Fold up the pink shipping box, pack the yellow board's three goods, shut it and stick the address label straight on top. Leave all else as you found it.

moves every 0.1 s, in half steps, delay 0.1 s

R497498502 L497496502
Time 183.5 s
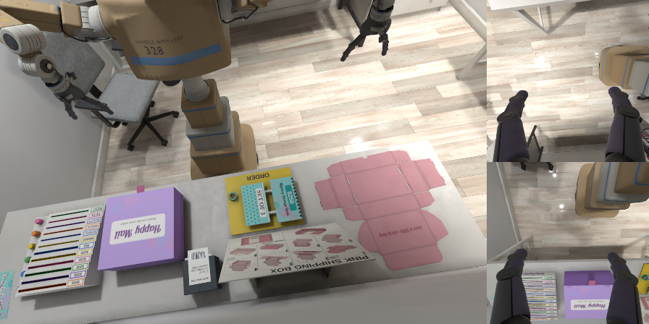C562 R330664394500600500600500505126t500426646i500574647e290575427 L592664434500600500400500495126t500575646i500426647e539584432

R497504502 L497502502
R499516503e512500505 L498514501e496506505
R499532503e519508510 L499530503e495518507
R498544504e518520508 L498542504e494530506
R497552502e513528499 L497550502e496536500
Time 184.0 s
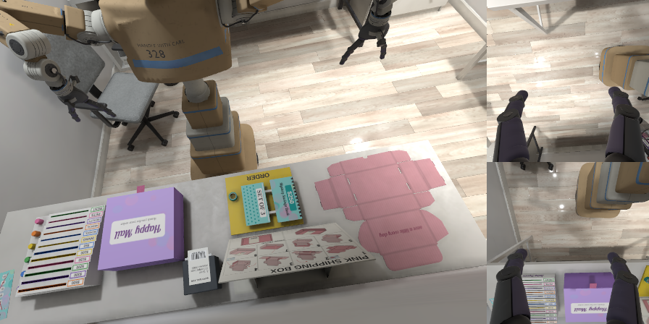C562 R330670394500600500600500505126t500426646i500574647e293577428 L593671435500600500400500495126t500575646i500426647e538587433

R497548502e511532498 L496546500e497536499
R498542501e507532500 L498540501e498534501
R498538501e508530502 L498538504e498534504
R499538503e508532502 L498536504e498534504
R498538504e508532502 L498534501e497534502
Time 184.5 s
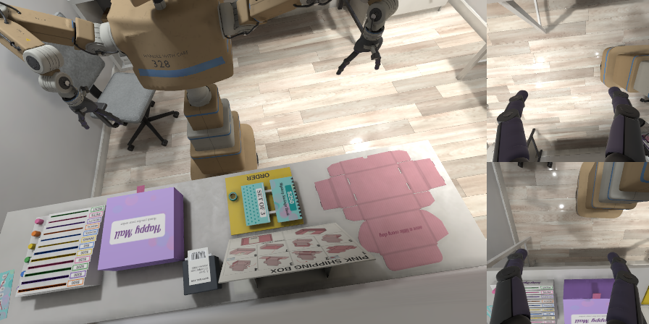C562 R330684394500600500600500505126t500426646i500574647e295586429 L592684435500600500400500495126t500575646i500426647e537597434

R497530502e508528507 L498528501e496530505
R497516502e509516508 L498514501e495516507
hold
hold
hold
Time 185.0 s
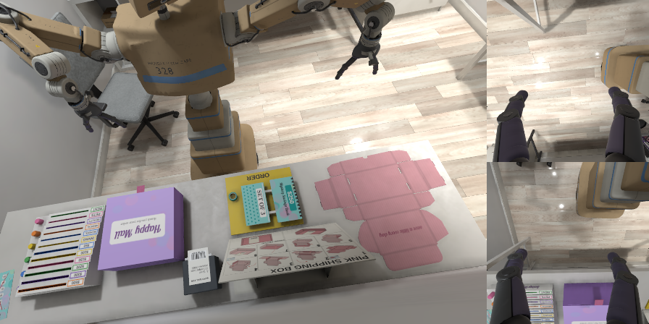C562 R330687394500600500600500505126t500426646i500574647e297589430 L592687434500600500400500495126t500575646i500426647e537600435

hold
R498488501t500502500i500498500 L498498504
R499480503t500505500i500495500e497500506
R499484503
Rt500504500i500496500
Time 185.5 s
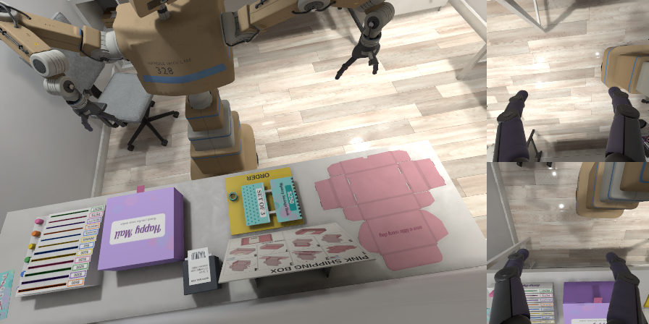C562 R330684394500600500600500505122t500430646i500569647e296589432 L592687435500600500400500495126t500575646i500426647e537601435

Rt500504500i500496500
Ri500496500
Rt500503500i500496500
Rt500503500i500496500
R495498503t500503500i500496500
Rt500503500i500496500
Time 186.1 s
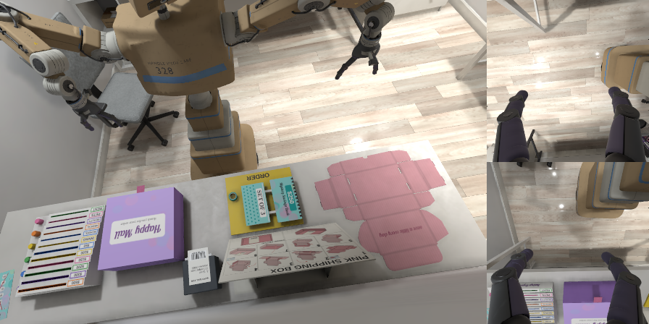C562 R330684394500600500600500505108t500437646i500561647e296589432 L592687435500600500400500495126t500575646i500426647e537601435

Rt500503500i500496500
R498498504t500503500i500496500
Rt500503500i500496500
Rt500503500i500496500
Rt500503500i500496500
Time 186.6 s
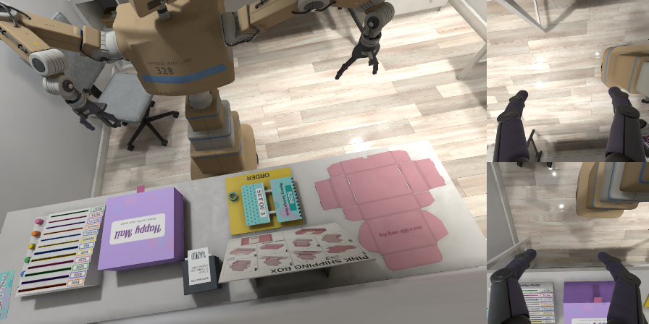C562 R330684394500600500600500505098t500441646i500556647e296589432 L592687435500600500400500495126t500575646i500426647e537601435

Rt500501500i500496500
Rt500497500i500496500
Ri500496500
Ri500496500
Ri500496500
Ri500496500
Ri500496500 L498498501497498499500
Ri500496500 L500498500496492500500
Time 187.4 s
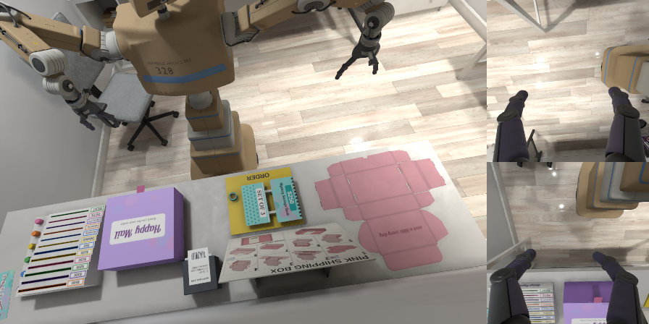C562 R330684394500600500600500505090t500440646i500546647e296589432 L592687434500600500400500494126t500575646i500426647e537600435

Ri500496500 L500498500491484501500
Ri500495500 L501500497488478503500
Ri500495500 L500502496482472505500
Ri500495500 L500504493478466506500
Ri500495500 L501506490474460508500
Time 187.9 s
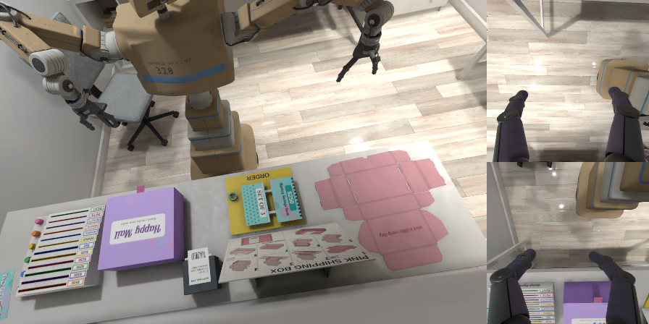C562 R330684394500600500600500505084t500440646i500541647e296589432 L593688433498599489403495476126t500575646i500426647e539600443

Ri500495500 L503508485472454511500
Ri500495500 L501510478471450517500
Ri500495500 L497512471466446522500
Ri500495500 L495514464463442528500
Ri500494500 L492514454463440535500
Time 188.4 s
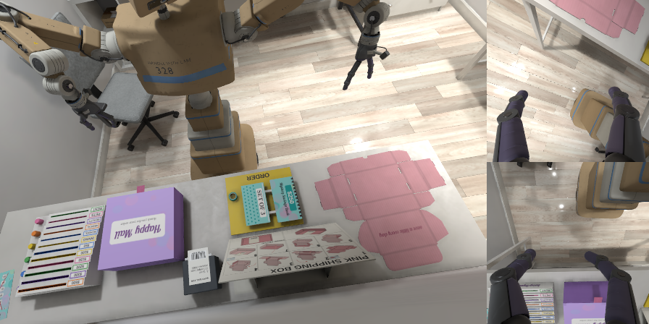C562 R330684394500600500600500505077t500439646i500534647e296590432 L593691426495592461425470441126t500575646i500426647e545603459

Ri500494500 L489512441461438541500
Ri500494500 L485508430459438549500
Ri500494500 L479504420458442556500
Ri500494500 L473498409458448563500
Ri500494500 L464496396458452572500
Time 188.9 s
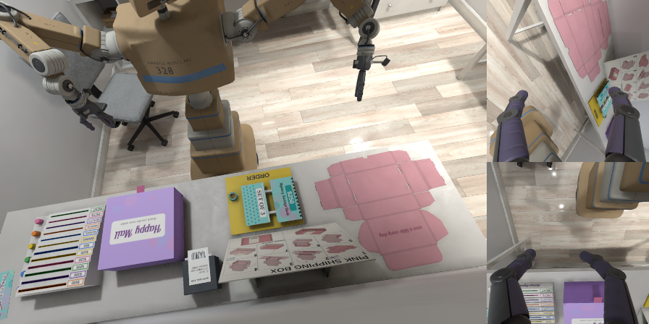C562 R330684394500600500600500505069t500440646i500525647e296590432 L590694407489567427487426434126t500575646i500426647e551616472

Ri500494500 L449498391466462577500
Ri500494500 L423506378470472584500e519588496
Ri500494500 L390516372480484585500e517590481
Ri500494500 L344528361493498589500e512590461
Ri500494500 L302532360509510592500
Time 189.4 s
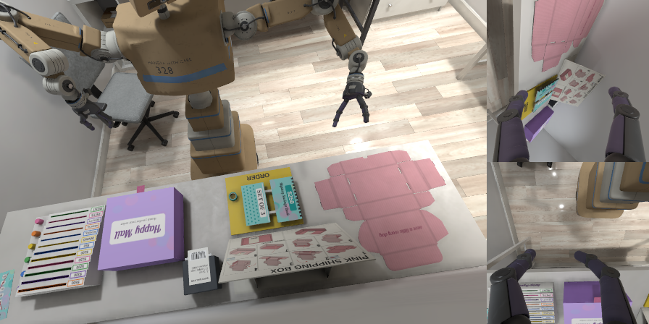C562 R330684394500600500600500505060t500439646i500516647e296590432 L568696374473534410560433457126t500575646i500426647e555639469

Ri500494500 L259522361526520593500
Rt500515500i500491496 L223514375549528594500e485562382
Rt500510500i500497500 L202496403568534586500e472538362
Rt500510499 L210480440582536566500e459510355
Rt500506499i500502501 L228476483590534545500e446490358
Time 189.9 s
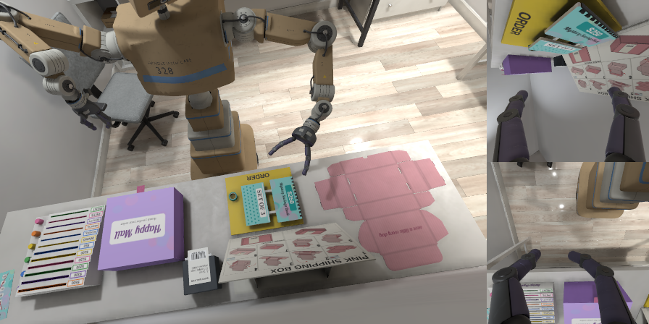C562 R330684394500600500600500505041t500450646i500508646e296589432 L499700343431527432572516433126t500575646i500426647e550652438

Rt500506500 L255472518591530522500e435468367
Rt500505500 L290474544586524501500e425448377
Rt500505500 L328480562579516480500e416430389
Rt500505500 L371488572570508465500e411422406
Rt500505500 L415492569555498452500e409416425
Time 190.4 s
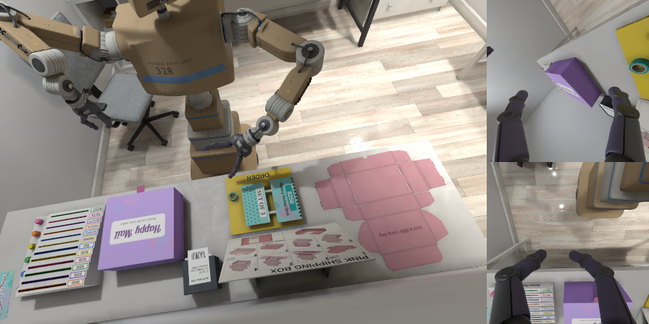C562 R329684394500600500600500505034t500459646i500509646e296589432 L442695352420557479559567455126t500575646i500426647e531638409

Rt500505500 L449494564543488446500e407412443
Rt500505500 L479496551529480442500e410412459
Rt500505500 L502494540518476443500e411416473
Rt500505500 L519490526507474448500
Rt500505500 L528484516499472450500
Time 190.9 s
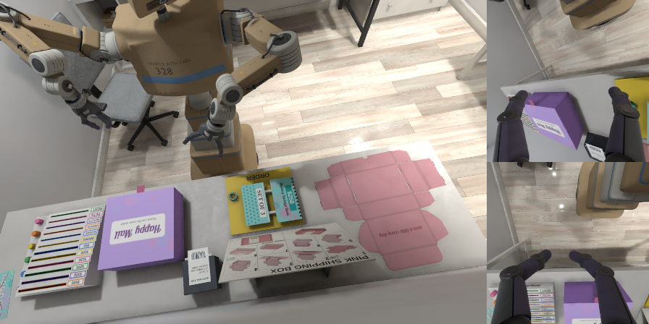C562 R329684394500600500600500505026t500467646i500509646e296589432 L435695366459591492590540484126t500575646i500426647e509617400

Rt500505500 L533480509493472456500
Rt500505500 L533478504489474465500
Rt500505500 L531476501488478470500e449458508
Rt500505500 L528478500489482476500e455464510
Rt500505500 L521482500490488483500
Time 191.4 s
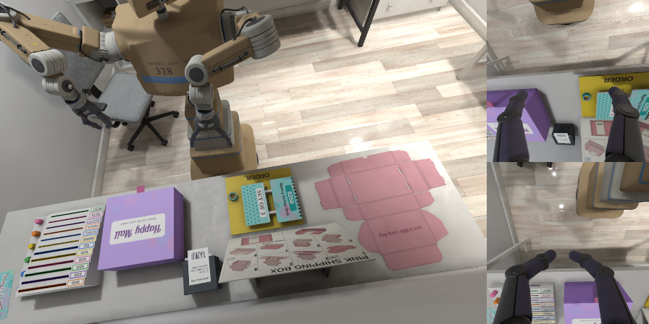C562 R329684394500600500600500505018t500475646i500509646e296589432 L444690367495597478600506505126t500575646i500426647e494604401

Rt500505500 L513486502494492490500
Rt500505500 L505492501
Rt500505500
Rt500505500
Rt500505500
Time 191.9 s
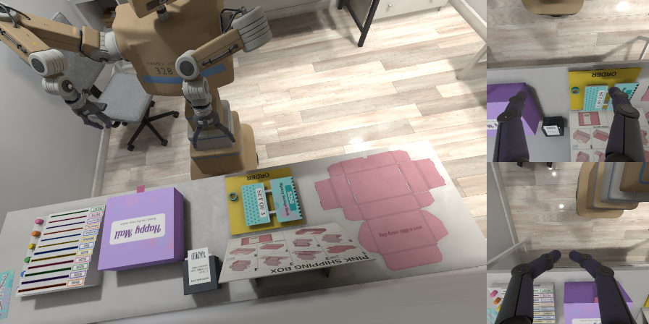C562 R329684394500600500600500505010t500482646i500509646e296589432 L446688366502597475600500510126t500575646i500426647e492603402

Rt500505500 L502498503
Rt500505500
Rt500508497i500488495
Rt500501500i500499500 L505496504
Rt500506497i500491496
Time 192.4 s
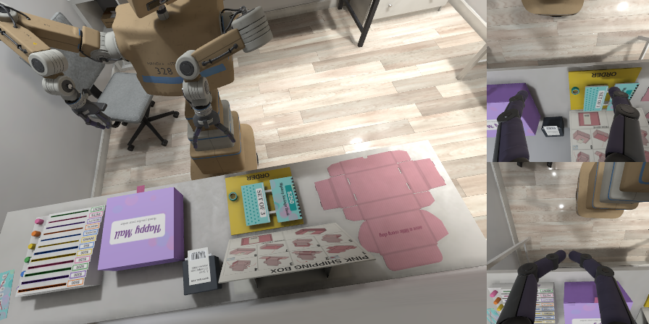C562 R329684394500600500600500505000t500491645i500505645e296589432 L446688366502597475600500509126t500575646i500426647e492603402

Rt500499501i500504502 L503496505
hold
hold
hold
B500504500
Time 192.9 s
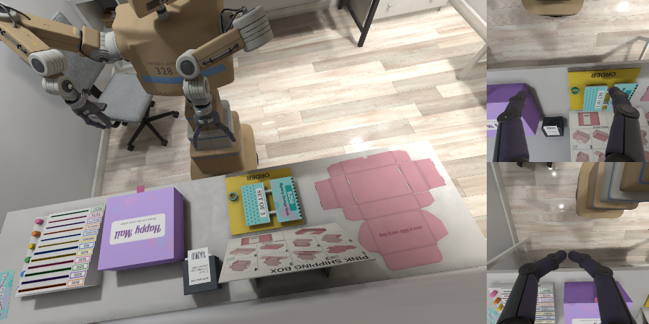C562 R329684394500600500600500505002t500490646i500508647e296589432 L446688367502597475600500509126t500575646i500426647e492602402

B501509500
B502516501
B503522502
B504529502
B505535502
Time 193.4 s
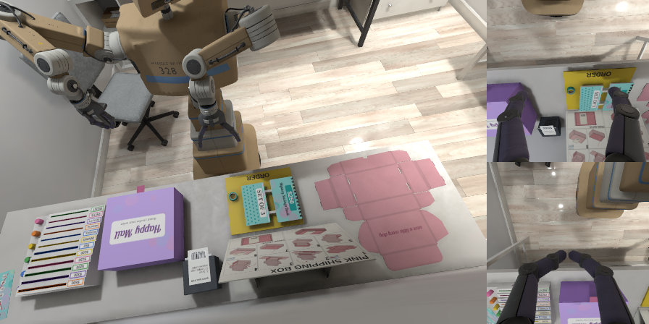C562 R337684393500600500600500505002t500490646i500509647e306589431 L455688366502597475600500510126t500575646i500426647e503602402

B506540502
B506546502
B506550502
B507556503
B508560503
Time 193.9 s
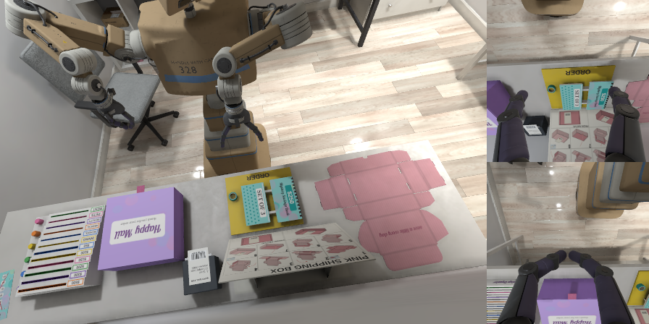C562 R361684391500600500600500506002t500490646i500509647e331589428 L479688365503597475599500511126t500575646i500426647e528602401

B509563504
B509567504
B509568504
B509572503
B509573504
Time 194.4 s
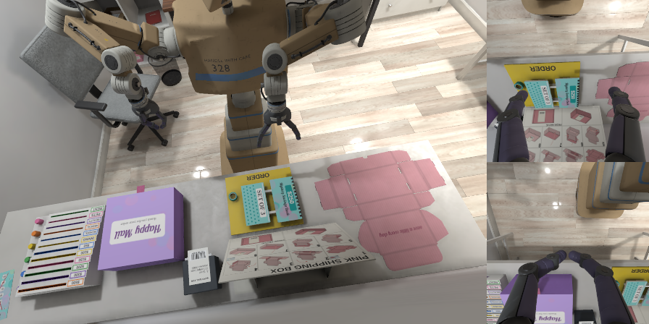C562 R401684387500600500600500508002t500490646i500509647e367589424 L519688363503597475599500512126t500575646i500426647e564602399

B510574504
B510574504
B510574504
B510576504
B510574504
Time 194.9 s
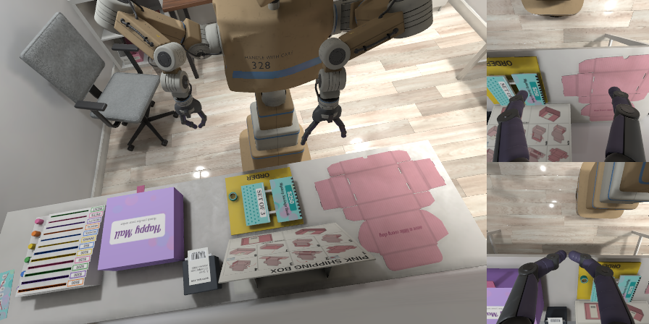C562 R438684384500600500600500509002t500490646i500509647e407589421 L556688361503597475599500513126t500575646i500426647e605602399

B509571504
B508567503
L497498502499500498500 B508566503
B508561503
B508559503
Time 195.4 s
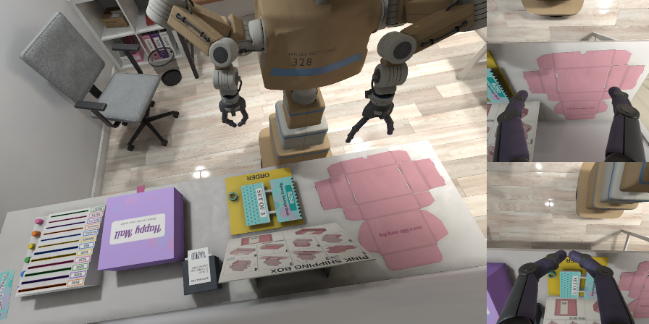C562 R476684382500600500599500510002t500490646i500509647e444589418 L594688361504597474599500515126t500575646i500426647e641602399

B507554503
B507549503
B506545503
L499496503 B505538502
B504533502
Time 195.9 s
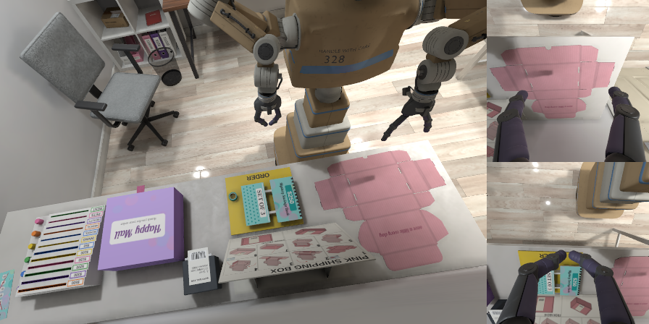C562 R504684380500600500599500511002t500490646i500509647e469589416 L623688360504597475599500516126t500575646i500426647e667602399

B504527501
B503520501
B502513501
B501507500
hold
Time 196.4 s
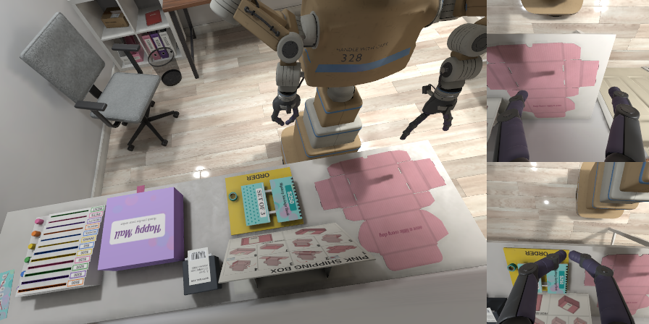C562 R516684380500600500599500512002t500490646i500509647e480589416 L635688360504597475599500516126t500575646i500426647e677602399

hold
hold
hold
hold
R520508466496498500500e509516460
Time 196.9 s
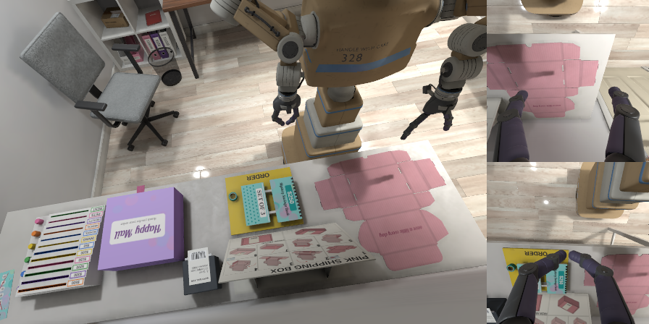C562 R515684380500600500599500512002t500490646i500509647e480589416 L634688360504597475599500516126t500575646i500426647e677602399

R538520430490498499500e520532426
R547526413487498498500e527538418
R547524413486498499500e526540425
R545524414485496497500e532540431
R542524421485496497500e535536441
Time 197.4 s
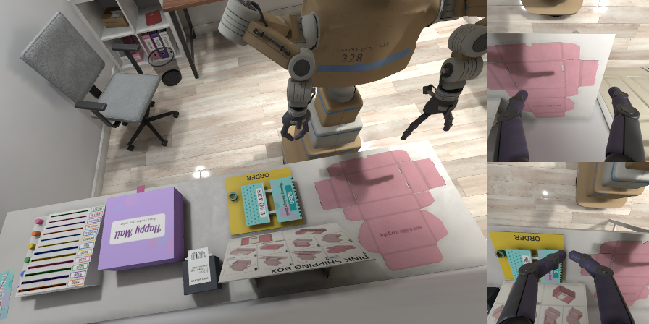C562 R525690360501600492599500514002t500490646i500509647e486599397 L634688360504597475599500516126t500575646i500426647e677602399

R527514450e523524464
R512504481
hold
hold
hold
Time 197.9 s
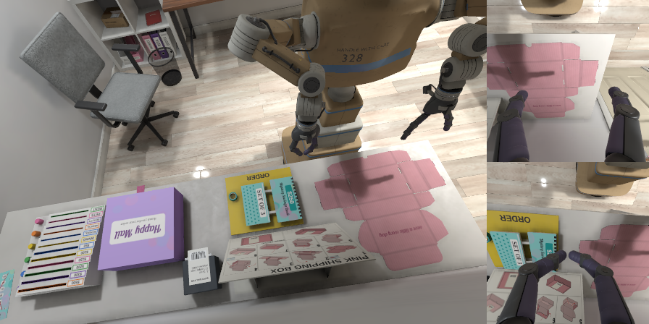C562 R529693351502599487599500515002t500490646i500509647e489601393 L634688360504597474599500516126t500575646i500426647e677602399

hold
R504496502
R505494501
hold
hold
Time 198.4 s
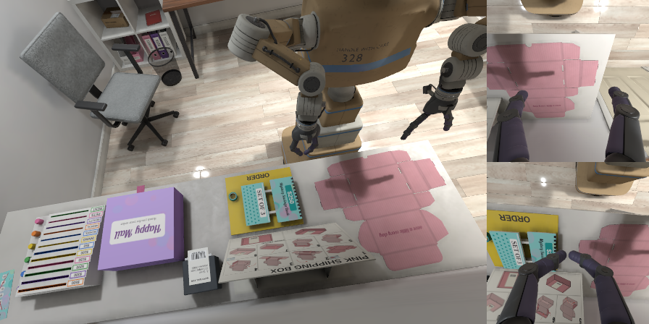C562 R530693351502599486599500515002t500490646i500509647e489601393 L634688360504597475599500516126t500575646i500426647e677602399

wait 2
R497494502500504500500
R488490500497508499500
R478484499497512499500
R468478497497518499500e488488519
R460474495495524499500e483484526
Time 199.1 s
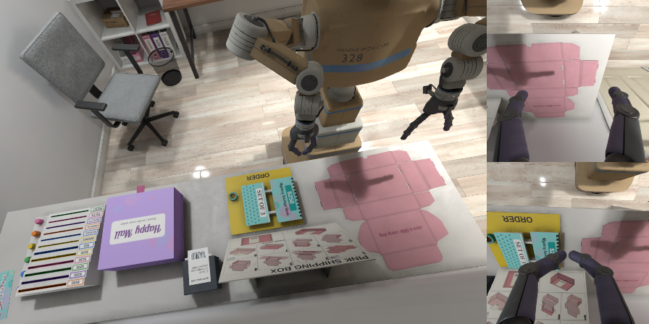C562 R526691350502599485600500508002t500490646i500509647e487600395 L634688360504597475599500516126t500575646i500426647e677602399

R450468497494530497500e476484535
R442466499494536494500e470488540
R439464503493540492500e466490545
R437464506493544488500e463492551
R435464512494548485500e459496558
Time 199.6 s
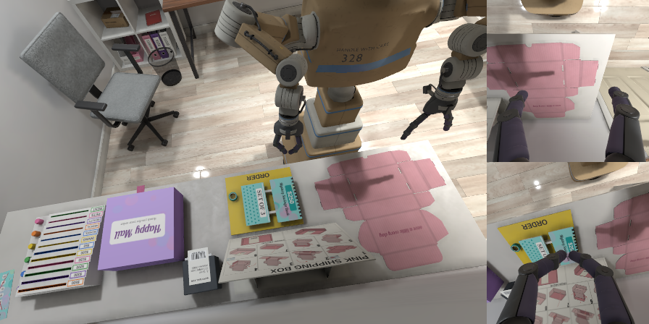C562 R511683349502598479597493477002t500490646i500509647e477597408 L634688360504597475599500516126t500575646i500426647e677602399

R436466516494550481500e457504562
R440472520494550478500e455512563
R446480526497550474500e455522563
R451492528499548470500e454536561
R456506528497540471500e454548556
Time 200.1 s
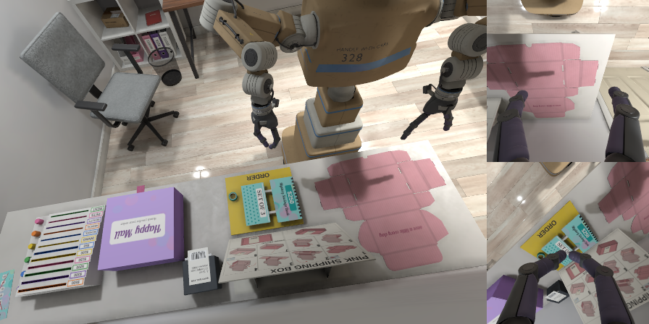C562 R495677354511595472574473438002t500490646i500509647e464602426 L634688360504597475599500516126t500575646i500426647e677602399

R462524526497528474500e454562549
R475542526498518476500e459574537
R496554521499508478500e466584522
R518560515501500478500e472588504
R542558508501494481500e481588488
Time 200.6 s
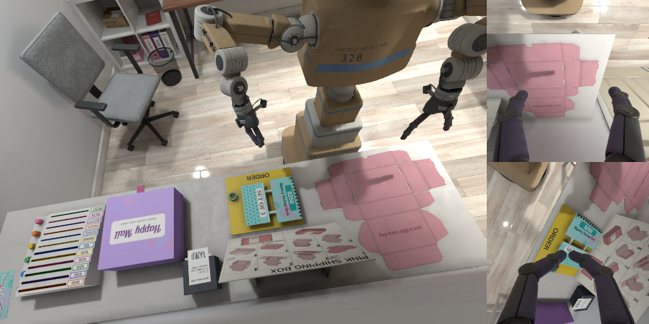C562 R490687359529590467552456427002t500490646i500509647e454623435 L634688360504597475599500516126t500575646i500426647e678602399

R563556505502486483500e489588472
R582552502501478486500e497582455
R595544496498472489500e507576443 Le497500499
R601534495498468492500e515566434
R603522494495462499500e524546422
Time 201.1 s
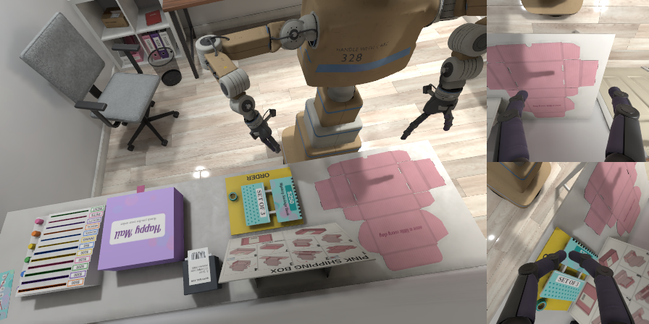C562 R512701359547585475560449438002t500490646i500509647e454642424 L634688360504597475599500516126t500575646i500426647e677602399

R597516497494460506500e531524418
R590506497493460511500e537506416
R578500499490460515500e541494419
R562498499488462519500e542480425
R549496497488462523500e546470432
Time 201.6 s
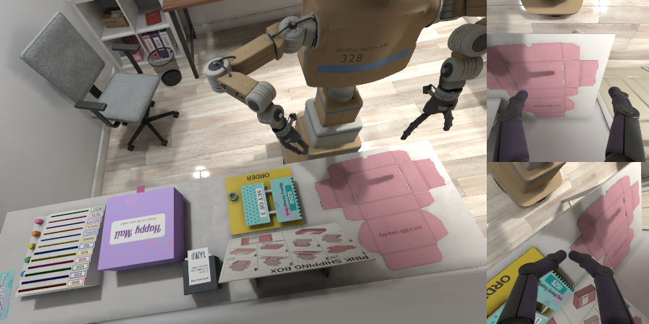C562 R532704358546588486580452465002t500490646i500509647e463644403 L634688360504597475599500516126t500575646i500426647e677602399

R534494494487466526500e546462439
R521490493485470527500e544454452
R508486491485472530500e541446458
R500484488485476530500e540446465
R492484486485480530500e540448473
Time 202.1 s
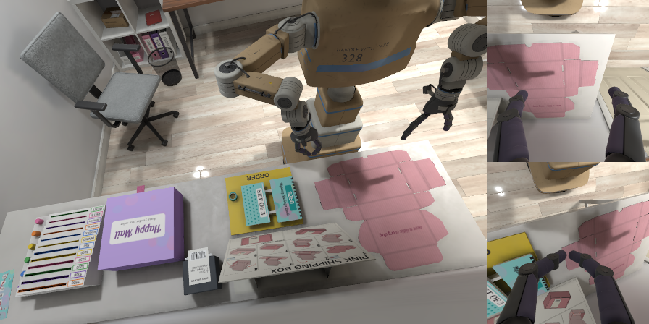C562 R538703355527595485596472496002t500490646i500509647e474631391 L634688360504597475599500516126t500575646i500426647e677602399

R488484486485482527500e535454480
R485482486487484526500e530458485
R486482487490488522500e530462488
R487484489491490517500e521472493
R489486493494494513500e518478495
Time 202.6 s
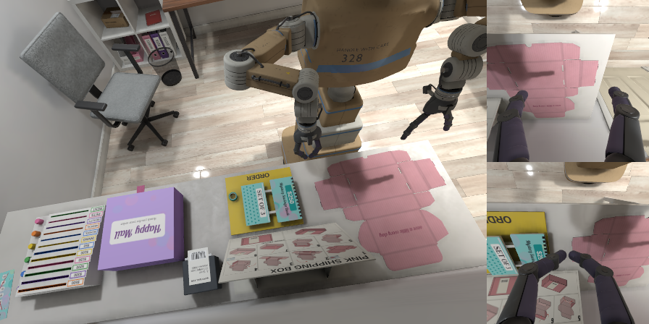C562 R533699350508597477599494512002t500490646i500509647e481621388 L634688360504597475599500516126t500575646i500426647e677602399

R493490495496496509500
hold
hold
R502498503498500501500
hold
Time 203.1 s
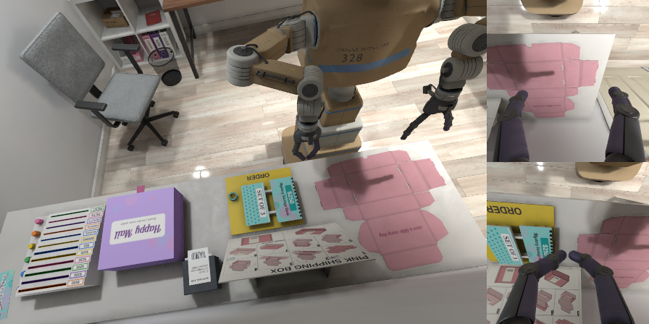C562 R532698349504597475599500515002t500490646i500509647e482619387 L634688360504597475599500516126t500575646i500426647e677602399

hold
R542514485e545490474 L503526482
R582532467e588494449 L506554462
R602540457e603510443 L507566452
R603542459e603524450 L505564453498502501500
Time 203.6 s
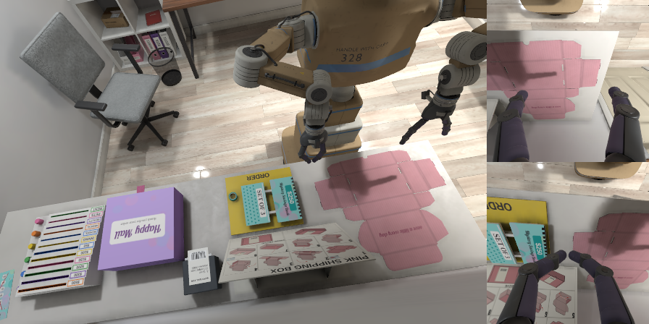C562 R543703344503597475599500515002t500490646i500509647e497618379 L635696355505597475599500516126t500575646i500426647e675609395

R600540461e602528460 L502564455
R600540461 L502564455
R601540458 L505564456
R595538461 L506560458
R560522480 L503536473498502501500
